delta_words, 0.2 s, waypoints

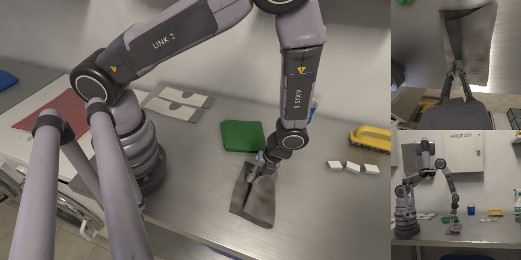R 164 501 307, -19 98 4, 95 19 -23, 3. Camera 569, 0 71 70, 100 0 0

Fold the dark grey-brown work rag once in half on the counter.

R left 35 down 30 away 12 tipaway 0 open 2
